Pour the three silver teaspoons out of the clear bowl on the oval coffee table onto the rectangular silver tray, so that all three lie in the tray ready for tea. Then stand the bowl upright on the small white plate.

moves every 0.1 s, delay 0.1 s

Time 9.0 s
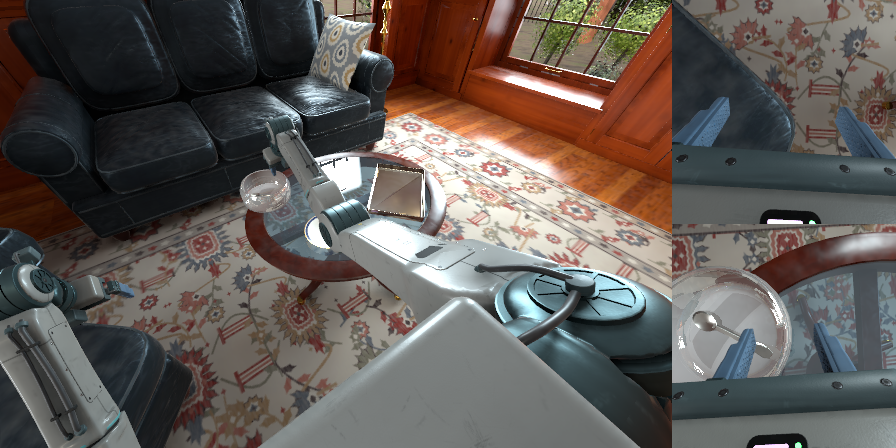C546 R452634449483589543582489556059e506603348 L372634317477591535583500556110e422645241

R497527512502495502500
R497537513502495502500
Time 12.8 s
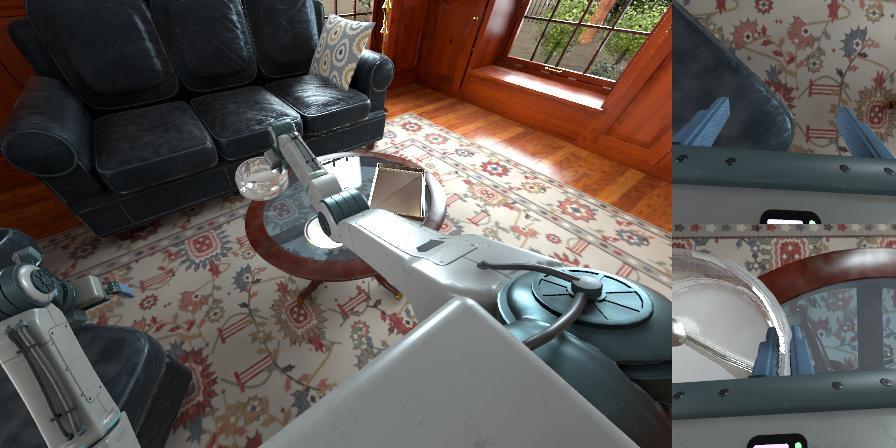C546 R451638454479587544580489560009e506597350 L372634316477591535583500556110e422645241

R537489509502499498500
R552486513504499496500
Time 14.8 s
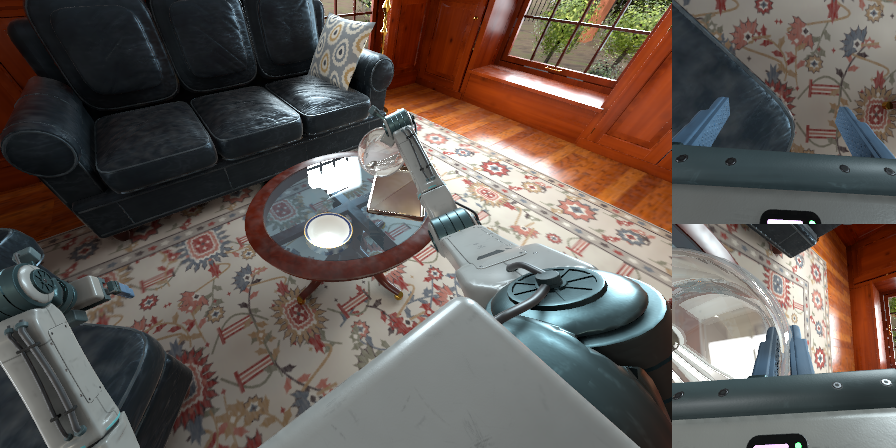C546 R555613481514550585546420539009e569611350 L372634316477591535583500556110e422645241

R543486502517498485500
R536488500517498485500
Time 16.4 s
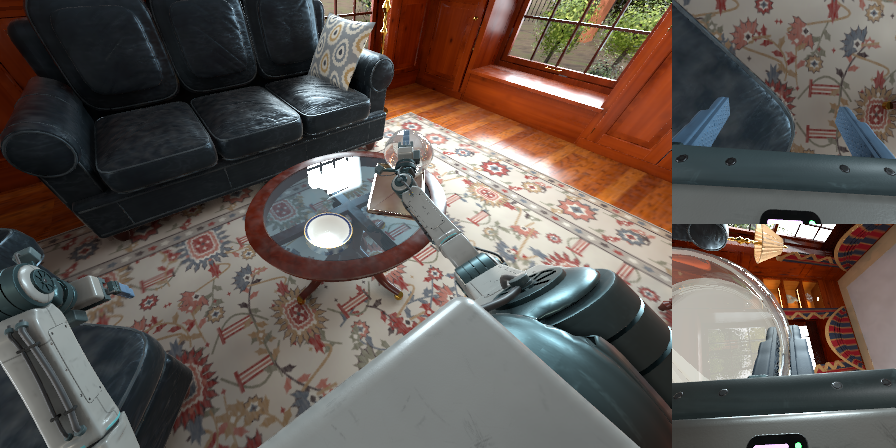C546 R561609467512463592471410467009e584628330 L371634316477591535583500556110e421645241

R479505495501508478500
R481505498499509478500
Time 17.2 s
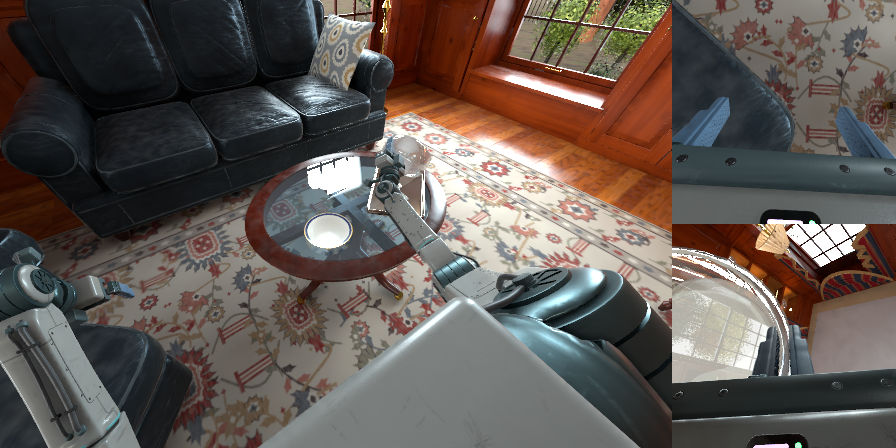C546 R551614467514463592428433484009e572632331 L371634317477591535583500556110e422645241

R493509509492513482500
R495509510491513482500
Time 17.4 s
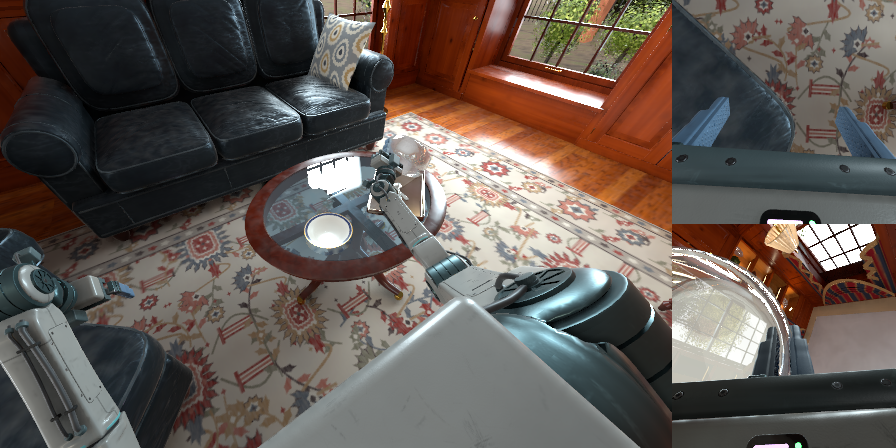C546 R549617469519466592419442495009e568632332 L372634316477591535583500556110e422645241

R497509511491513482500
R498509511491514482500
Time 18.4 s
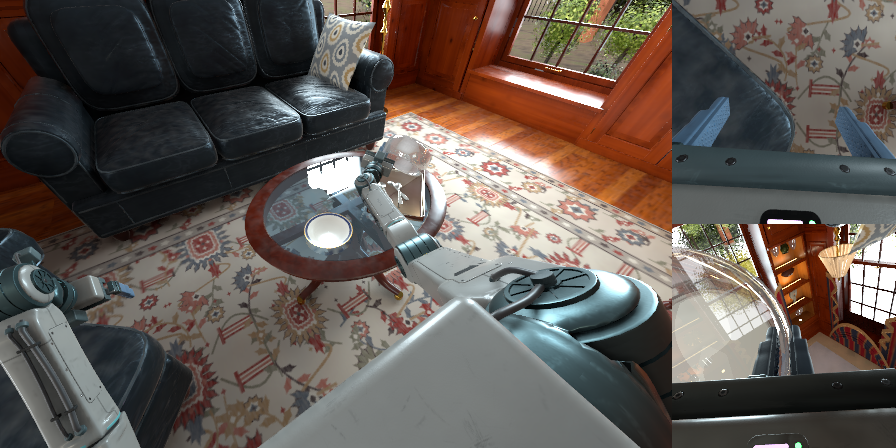C546 R549626478542479588409483539009e550624343 L372634316477591535583500556110e422645241

hold
hold
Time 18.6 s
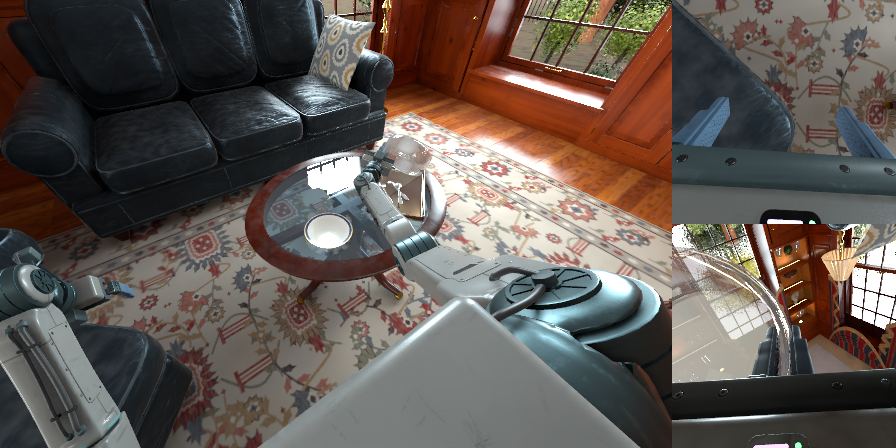C546 R550626479543480588410485541009e549624343 L372634316477591535583500556110e422645241

hold
R499497500500500497500
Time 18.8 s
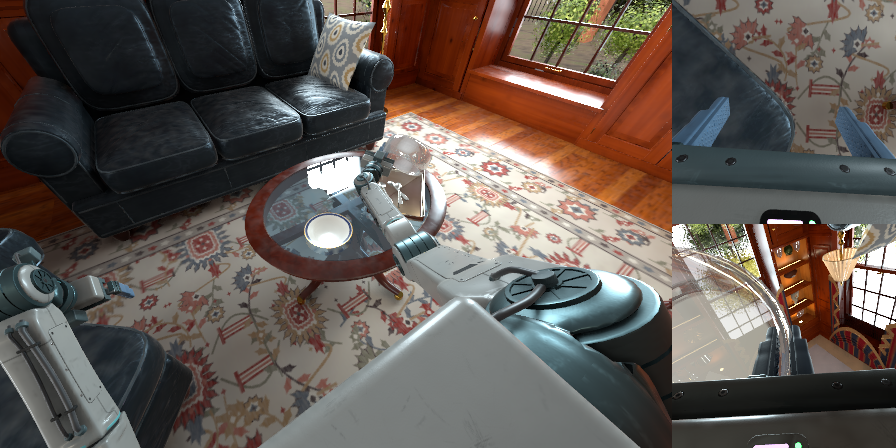C546 R550626479543480588410486541009e549624343 L372634316477591535583500556110e422645241

hold
R500496500498501499500
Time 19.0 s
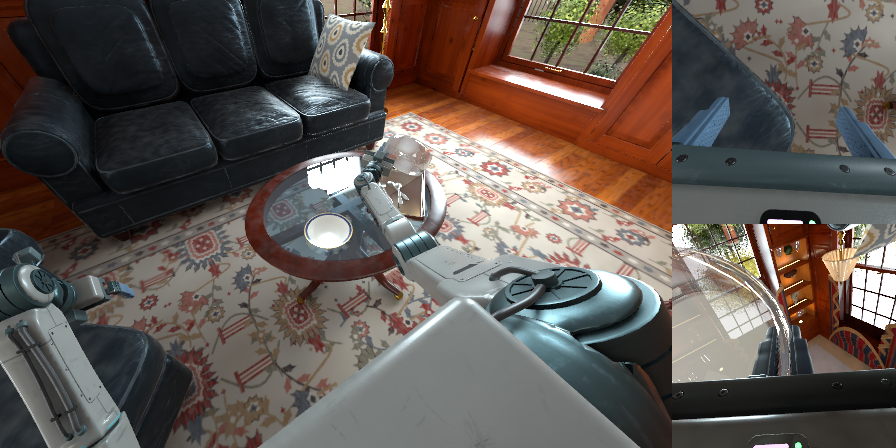C546 R550626479543480588410486541009e549624343 L372634316477591535583500556110e422645241

R502493501495503501500
R503490502491504505500
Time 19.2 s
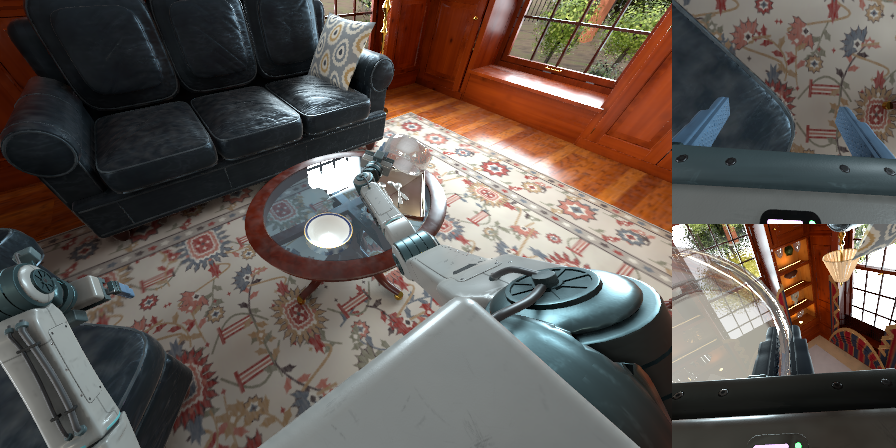C546 R550626479544481588410486542009e549623344 L372634316477591535583500556110e422645241

R503487503488506508500
R502487502485506511500
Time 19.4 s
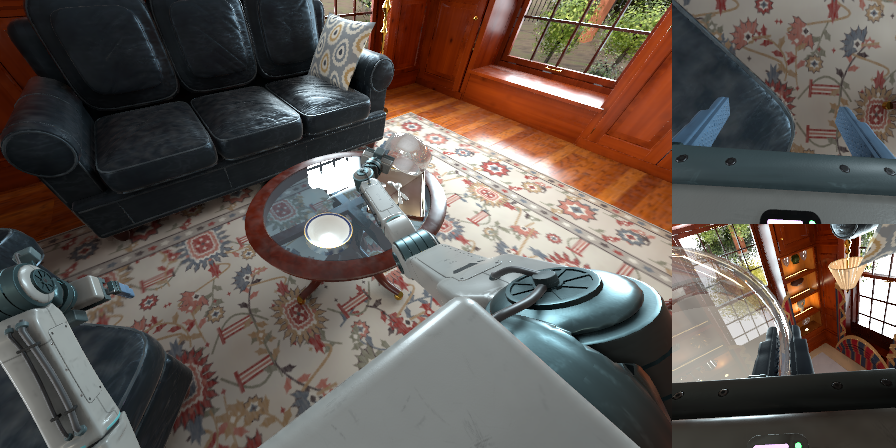C546 R550624479547488587412484545009e549623344 L372634316477591535583500556110e422645241

R500487500484507512500
R497489497484507512500
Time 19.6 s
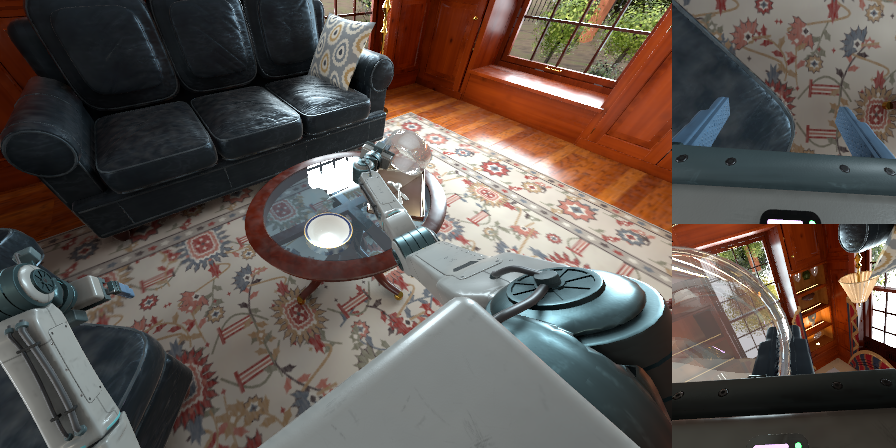C546 R551623480551500586416481550009e549621345 L372634316477591535583500556110e422645241

R493490494484507512500
R489492490484507513500
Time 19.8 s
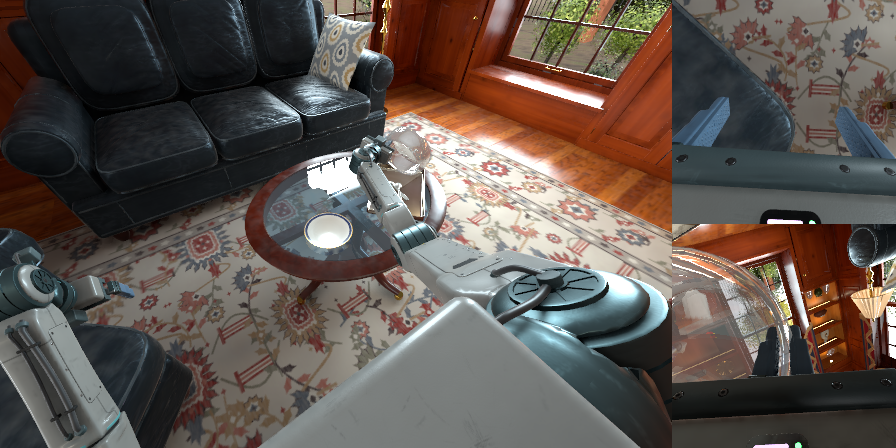C546 R551621480554509584419480554009e548620347 L372634316477591535583500556110e422645241

R486493486485506514500
R483495482485506514500
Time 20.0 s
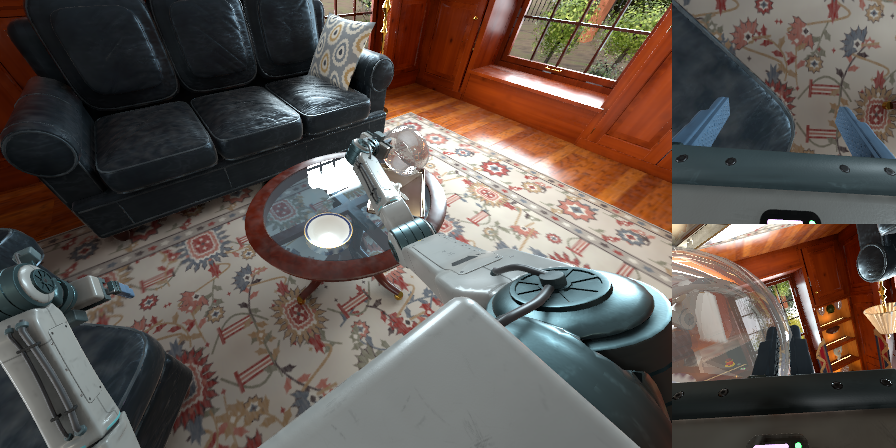C546 R549620478556525579424477561009e546618348 L372634316477591535583500556110e422645241

R480496479486507514500
R477497477486507515500
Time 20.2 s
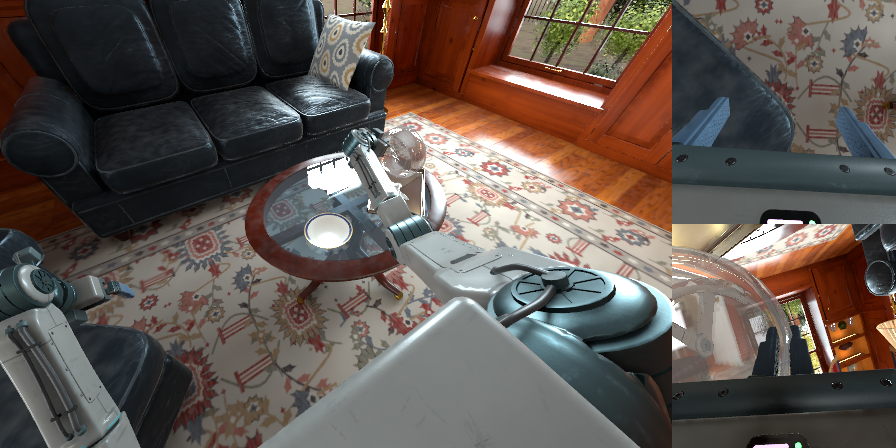C546 R546620475556537574429476566009e545616350 L372634316477591535583500556110e422645241

R475497474486507515500
R473498471486507516500
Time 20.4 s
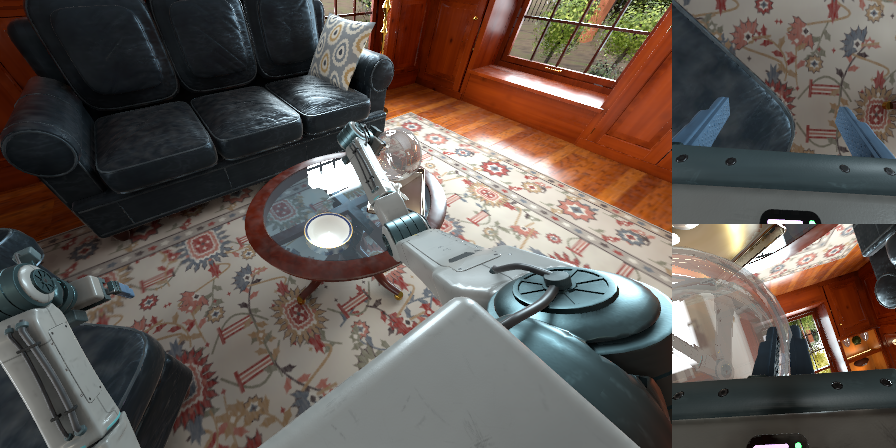C546 R542620471555548568435474571009e542615350 L372634316477591535583500556110e422645241

R471499469487507516500
R469499468487507516500
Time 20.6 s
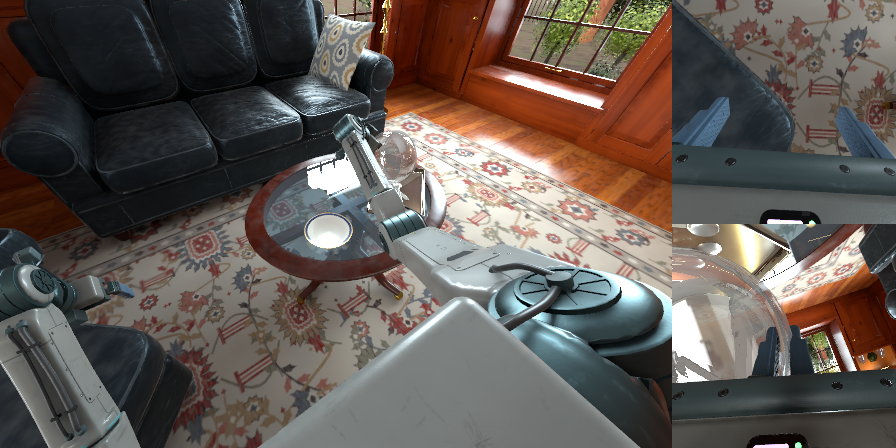C546 R537620466552559561441473576009e540614351 L372634316477591535583500556110e422645241

R469500466488507516500
R468501465488507517500
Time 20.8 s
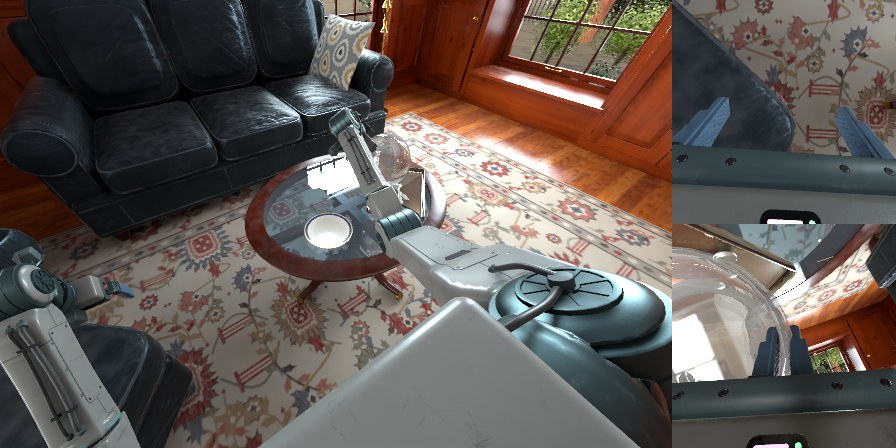C546 R532620461547569555447473580009e538613351 L372634316477591535583500556110e422645241

R467503464488508517500
R467503464488508517500
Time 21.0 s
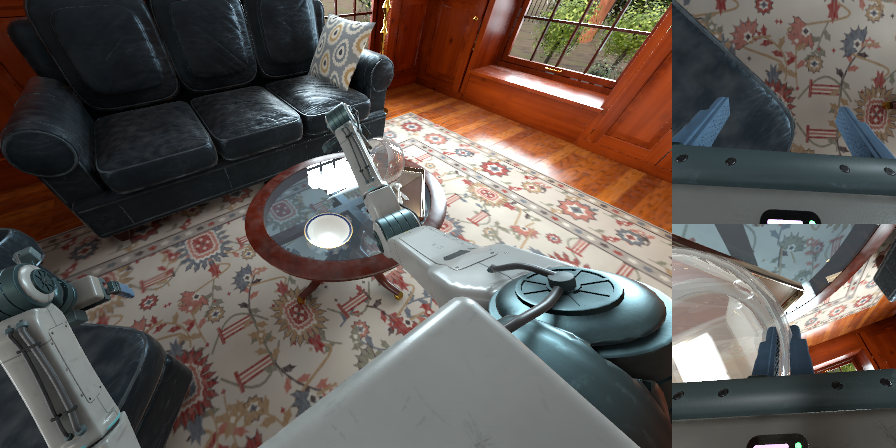C546 R526621455541577548453473584009e537613351 L372634316477591535583500556110e422645241

R467504463489508518500
R467504463490507518500
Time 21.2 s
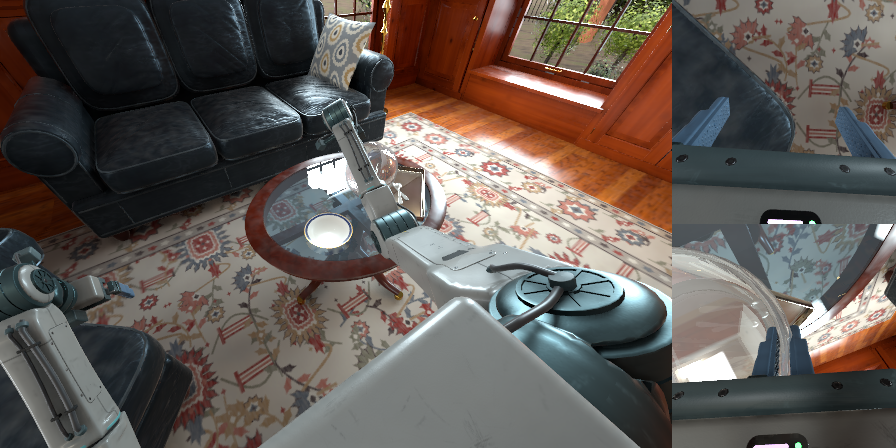C546 R520622449535584541460473588009e535613351 L372634316477591535583500556110e422645241

R468506464490507518500
R469507464490507518500
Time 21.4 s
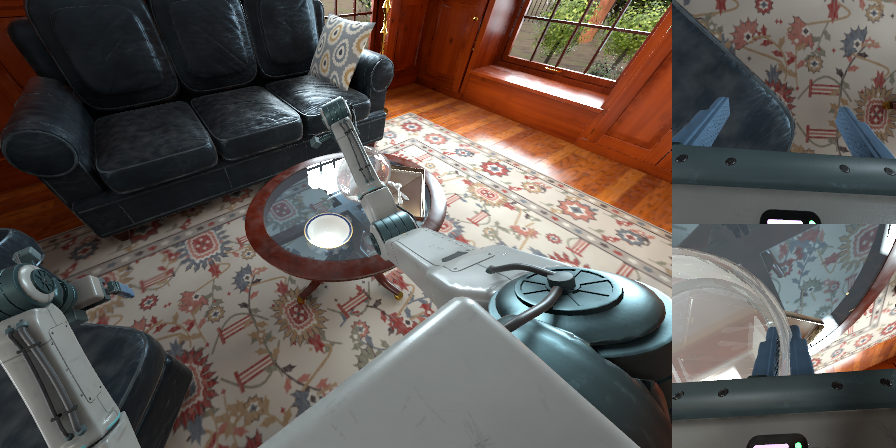C546 R516622445528589537466473590009e535614350 L372634317477591535583500556110e422645241

R470509465490508519500
R472510467491508520500
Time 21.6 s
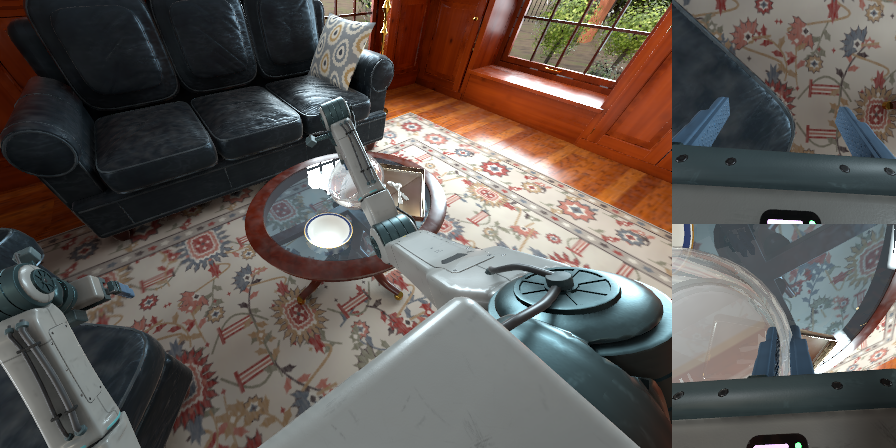C546 R509624437517594530474475593009e535615349 L372634317477591535583500556110e422645241

R474511468491508520500
R476512470492507520500
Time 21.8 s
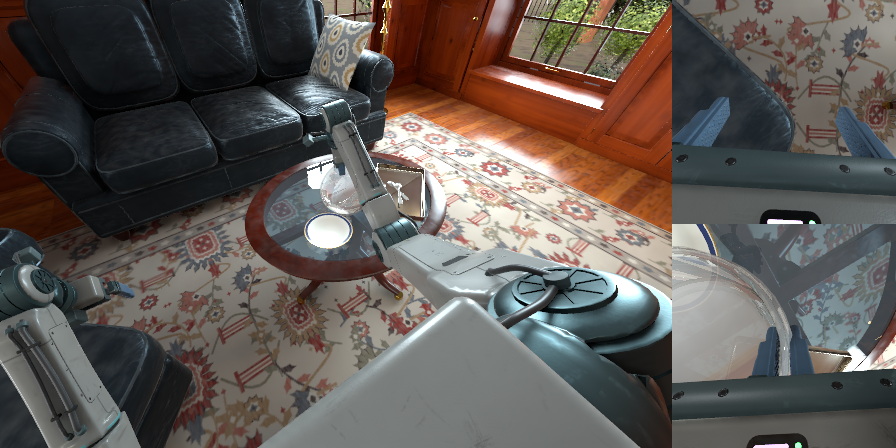C546 R504626432506597525482476595009e537617348 L372634317477591535583500556110e422645241

R478513472492507520500
R481515475492508520500
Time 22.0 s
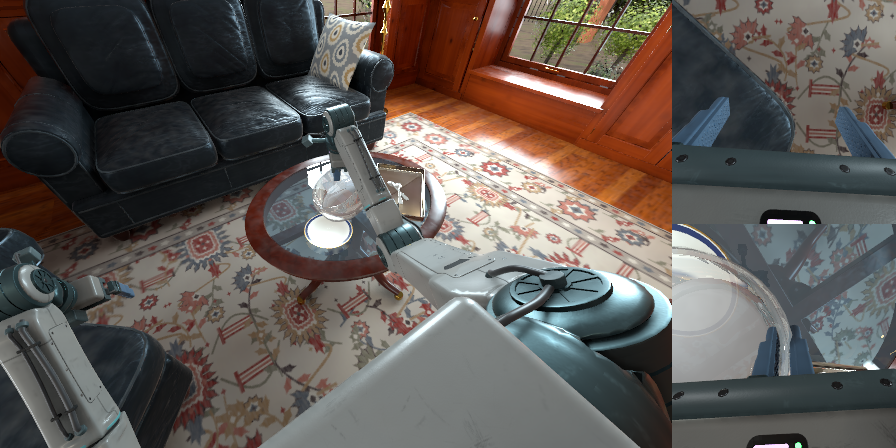C546 R500628427495598521488478597009e539620346 L372634317477591535583500556110e422645241

R484516478492508520500
R487518481493508520500
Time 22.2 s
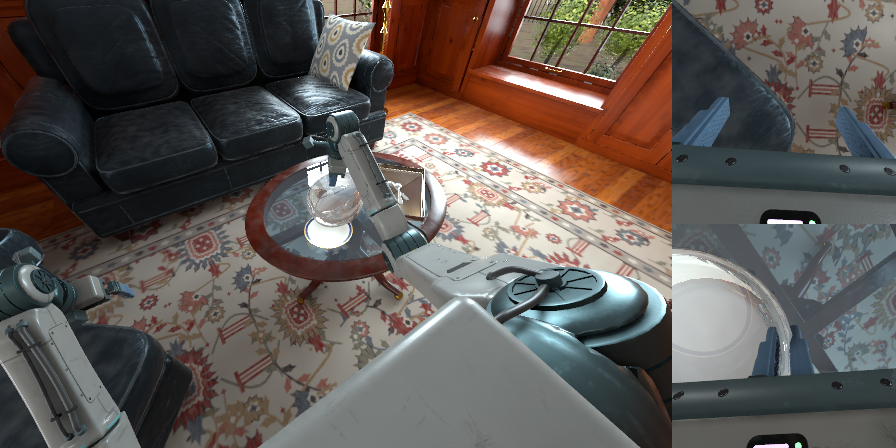C546 R497631423483597518496481598009e543622345 L372634317477591535583500556110e422645241

R491519485494507521500
R495518488495507520500
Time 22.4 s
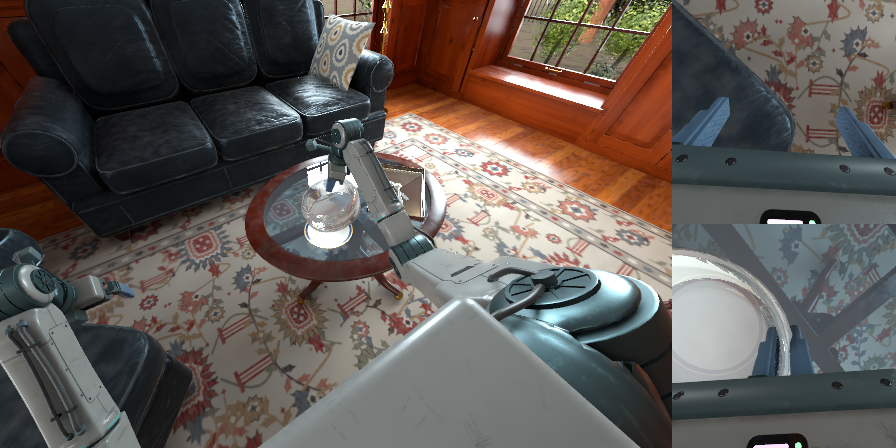C546 R494634420472595516502484599009e547625342 L372634317477591535583500556110e422645241

R499517492495507518500
R501517495496505514500
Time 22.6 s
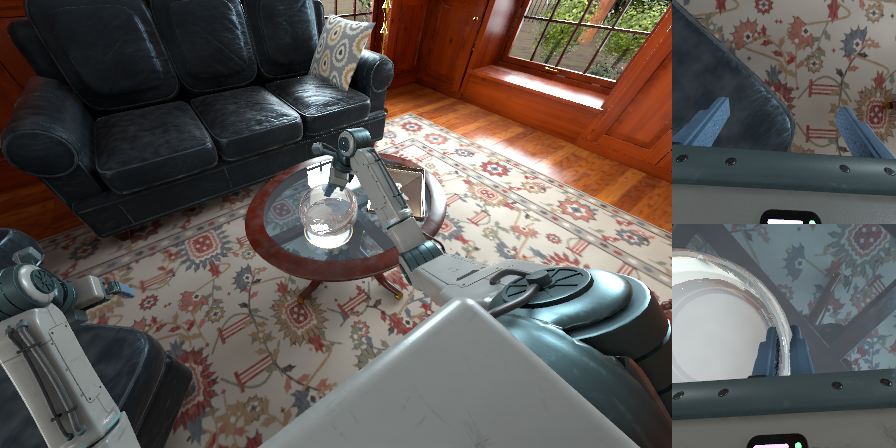C546 R493638419462591516508486599009e553627340 L372634317477591535583500556110e422645241

R501518497
R501519498
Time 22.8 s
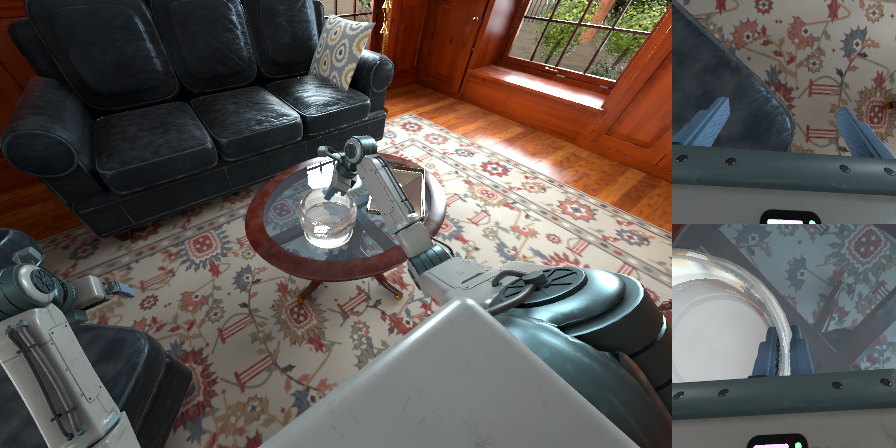C546 R493641418455588516511488599009e558629338 L372634317477591535583500556110e422645241

R501517499498501501500
R501514499
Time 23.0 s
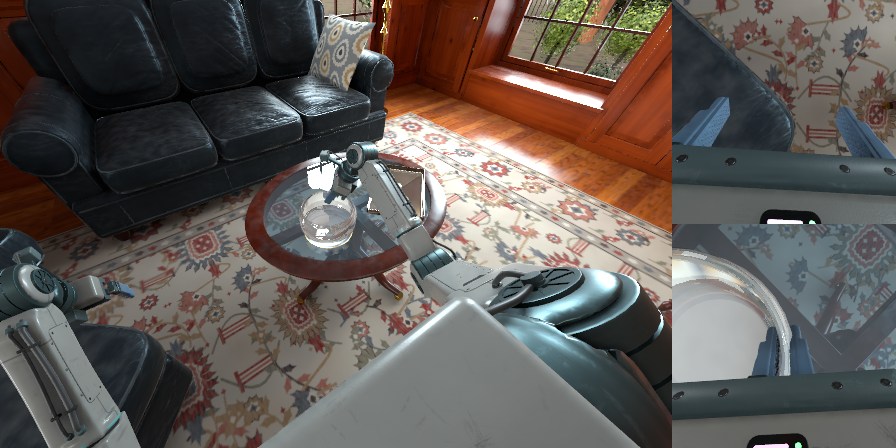C546 R493644418454587516512488599009e560630336 L372634317477591535583500556110e422645241

R500509499
R500505498
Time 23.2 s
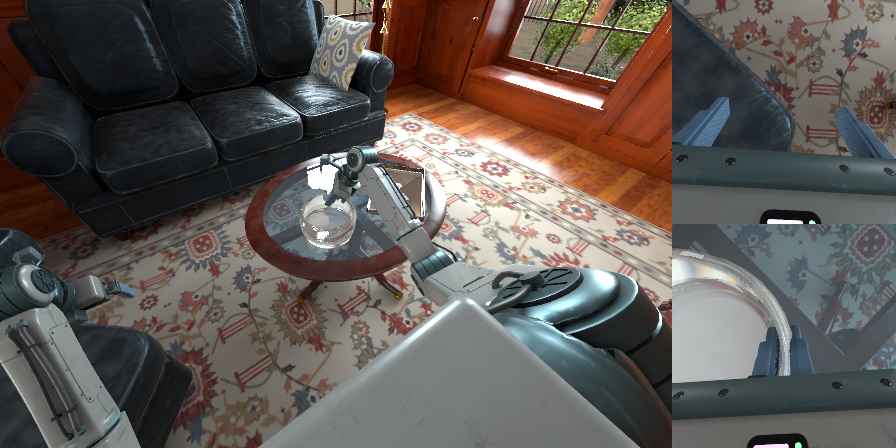C546 R493647418454587516512489599009e560631335 L372634317477591535583500556110e422645241

hold
hold
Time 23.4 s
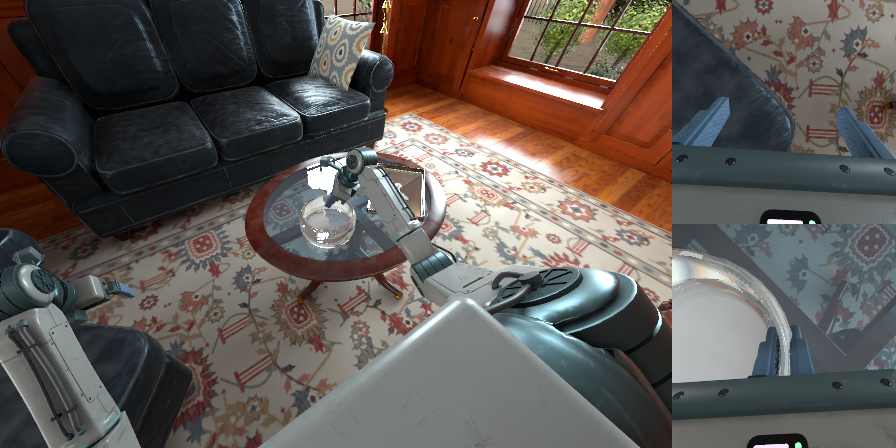C546 R493648418454587516512489599009e560631335 L372634317477591535583500556110e422645241

R500498499497500501500
hold
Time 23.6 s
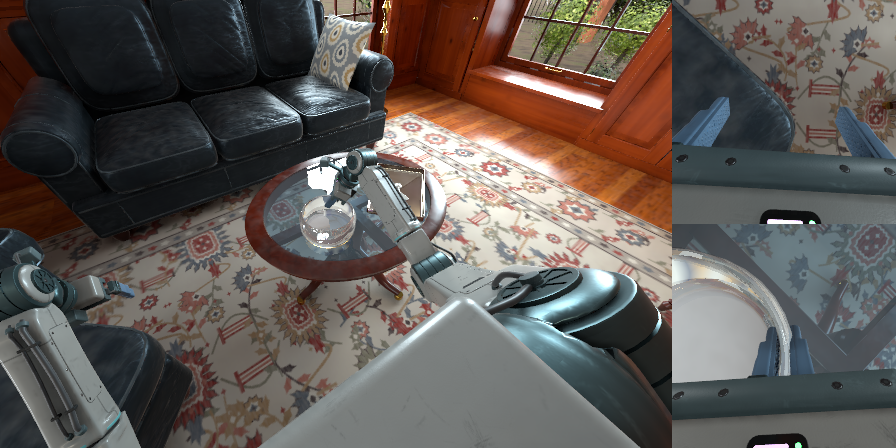C546 R493648418454587516512489599009e560631335 L372634317477591535583500556110e422645241

hold
hold
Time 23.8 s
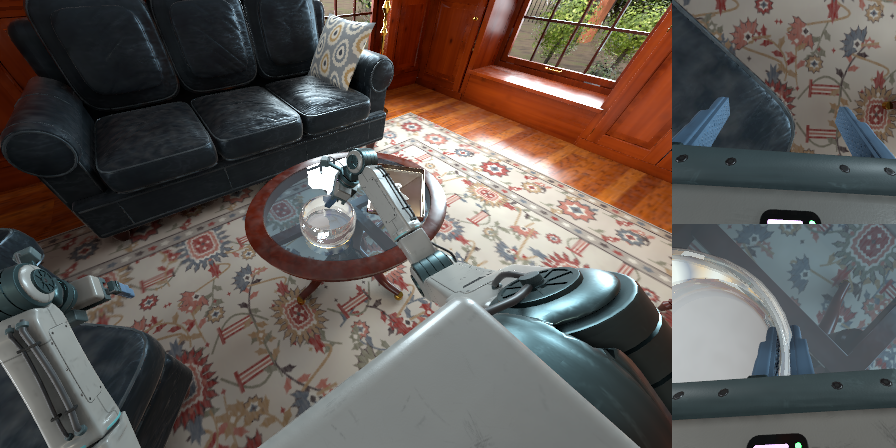C546 R493648418453587515512490599009e560631335 L372634317477591535583500556110e422645241

hold
hold
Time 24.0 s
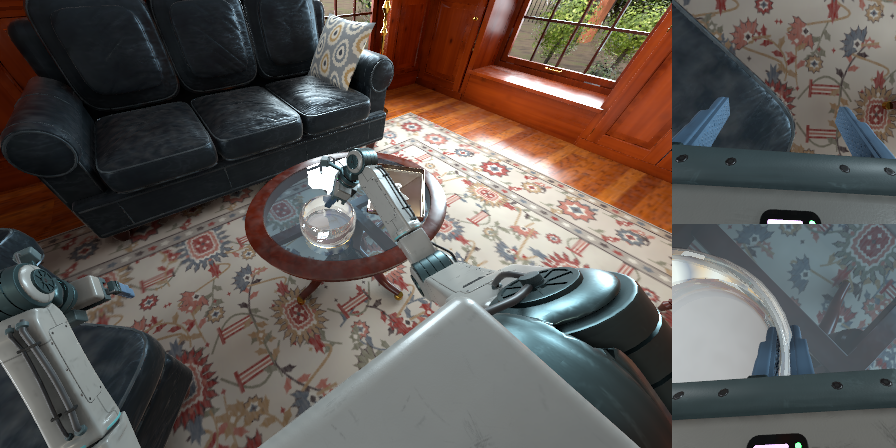C546 R493648418453587515512490599009e560631335 L372634317477591535583500556110e422645241

R500498498
R500498497
